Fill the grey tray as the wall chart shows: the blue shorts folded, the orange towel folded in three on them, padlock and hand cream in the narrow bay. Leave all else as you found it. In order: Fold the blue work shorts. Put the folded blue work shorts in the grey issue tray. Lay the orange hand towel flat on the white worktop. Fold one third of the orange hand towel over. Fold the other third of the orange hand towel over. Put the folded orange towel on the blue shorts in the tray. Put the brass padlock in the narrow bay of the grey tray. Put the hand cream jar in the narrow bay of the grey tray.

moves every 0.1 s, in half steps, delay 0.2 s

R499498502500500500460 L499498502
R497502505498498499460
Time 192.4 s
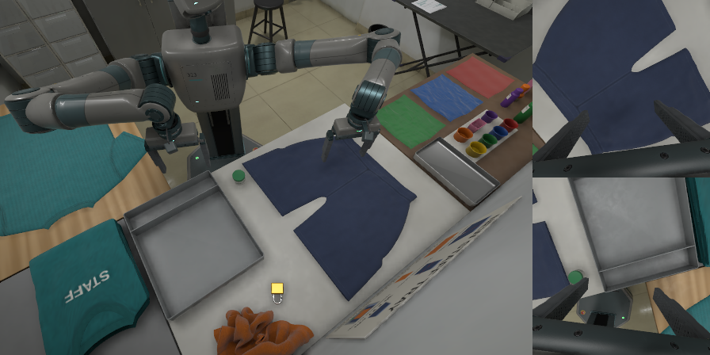C559 R443676367500600500401500483128e360622376 L574686387500600500401500483128e606632465

R496510509495494497460
R496520518489490497468
R496530524484486496500 L496496501
R496538532479482493500
R495546536477478492500
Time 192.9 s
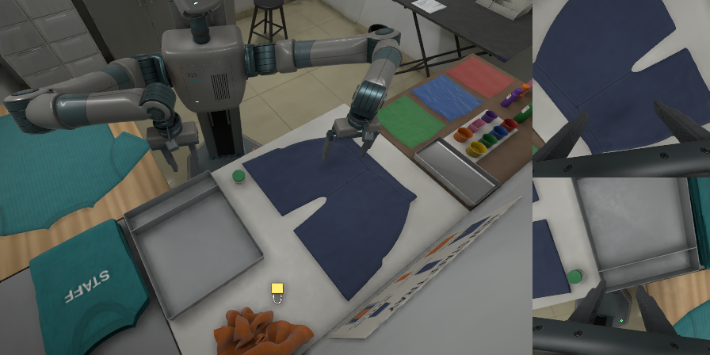C559 R443678369501600497402500480060e358622376 L574686387500600500401500483128e606632465

R496548538477478492500
R495546536478478494500
R496538532482482495500
R497530526486484495500
R496518518491490496500
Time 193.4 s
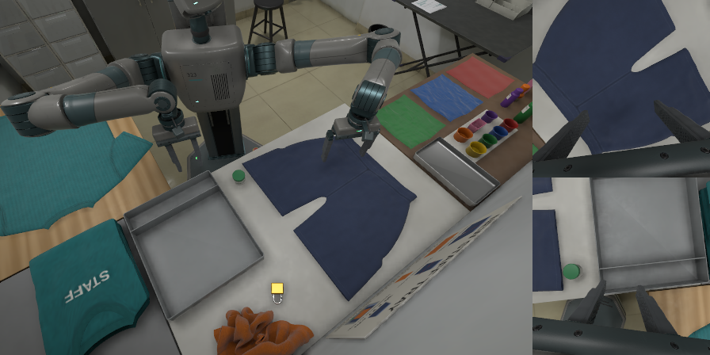C559 R443688376507598481406500465060e354626376 L574686387500600500401500483128e606632465

Re494502502
R497502505
hold
hold
hold
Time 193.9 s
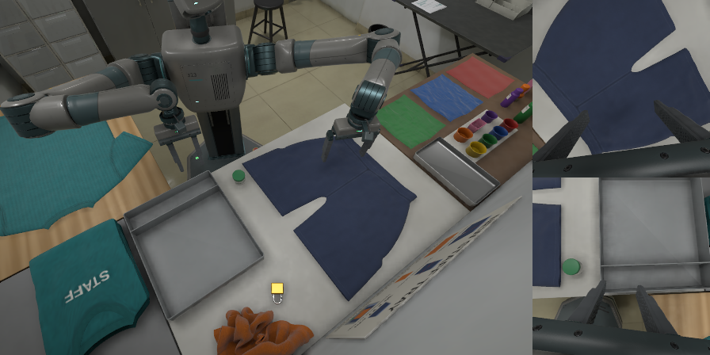C559 R442691378510597476408500460060e353627376 L574686387500600500401500483128e606632465

hold
hold
R497498503
hold
hold
R496498501
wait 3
B501501501
B506505508
B515514520
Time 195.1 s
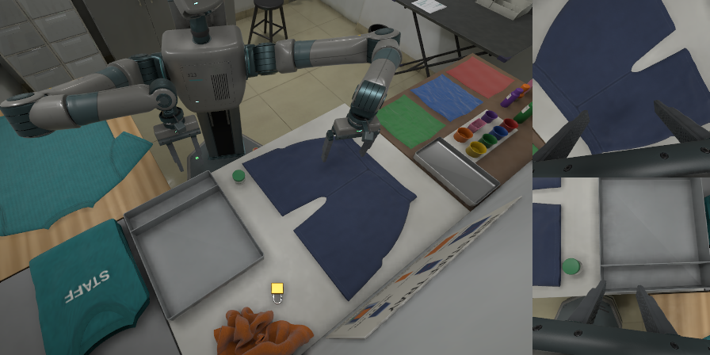C559 R442691379510597476408500460060e352627376 L574686387500600500401500483128e606632465

B525524534
B533533545
B540539555
B544544562
B547547566
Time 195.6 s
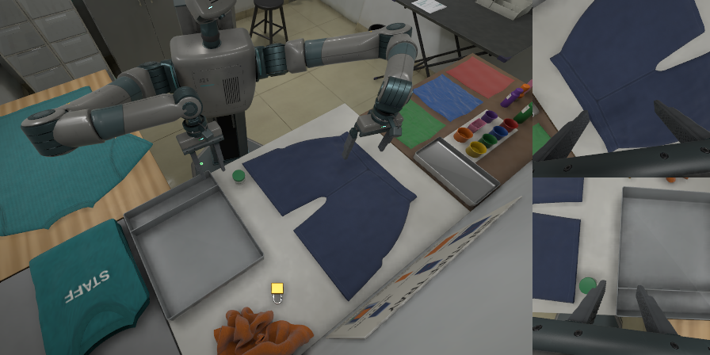C559 R467691370513597478413500451060e373627362 L597686392500600500404500473128e618632471

B546547565
B544545562
B540540557
B534534548
B526525536
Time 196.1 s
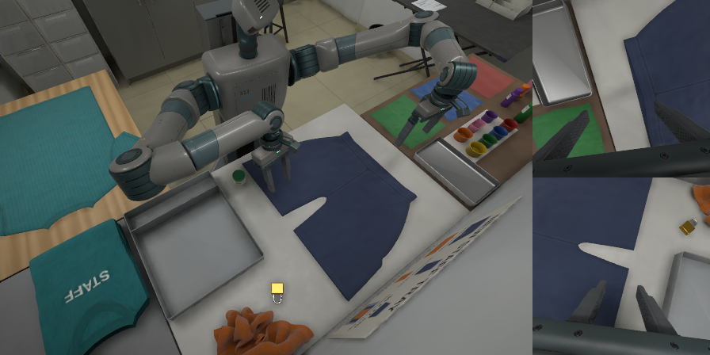C559 R524691361517597481426500432060e433627332 L646687412499600500412500452128e648632494

B516516523
hold
hold
hold
hold
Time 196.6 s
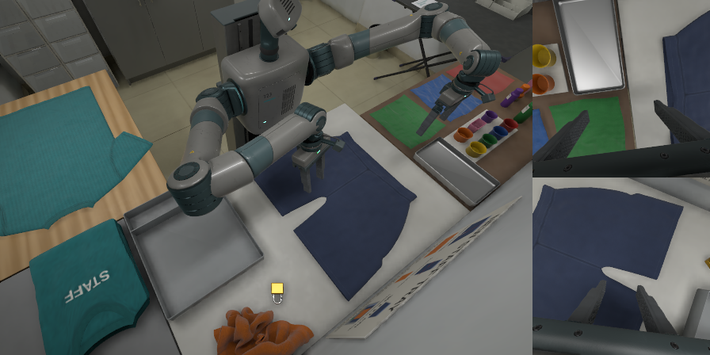C559 R547691362519597483433500426060e466627322 L664686423499600500417499444128e660632508

hold
hold
hold
hold
hold
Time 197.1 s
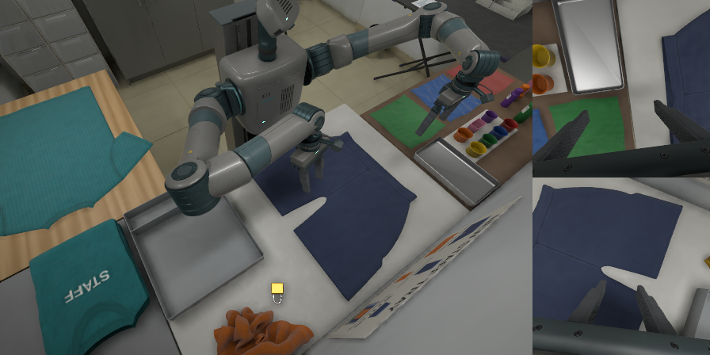C559 R547691361519597483433500426060e466627322 L663686423500600500417500444128e660632507

hold
hold
R503504489500502500484 L495504491500500500460
R507510473 L490510480500500500460
R516518452501504502500 L486520464500500500460
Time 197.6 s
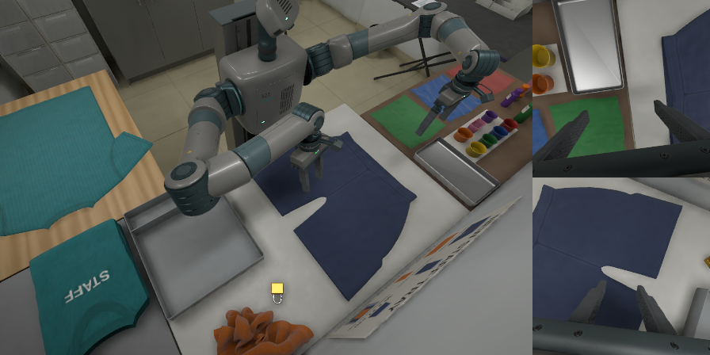C559 R546691361519597483433500426055e466627322 L663686423500600500417500444128e660632507

R523524434502506501500 L482526451500500500460
R532530419502508501500 L479534439500500500467
R535534408502508501500e499538488 L477538432
R536536403501510502500 L476540428
R537536401500510500500 L474542428
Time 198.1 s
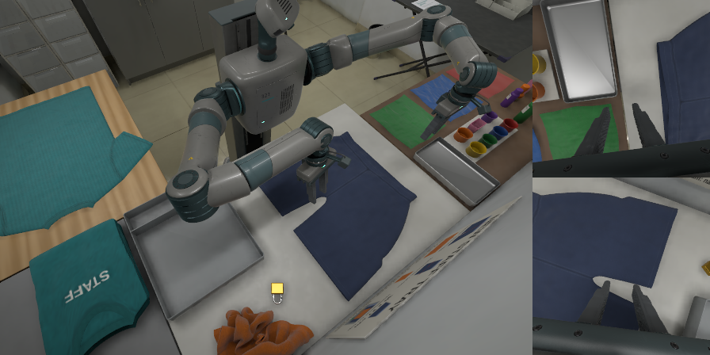C559 R551695350517597484430500428044e465632321 L661691414499600500417500444044e661631500

R538538403500510500500 L474542428
R538536403502508499500 L476542426498502499500e496496424
R538536403502508501500 L476542426e495502422
R537536401501510502500 L476542428e493504421
R537536401501510502500 L476542428e492510419
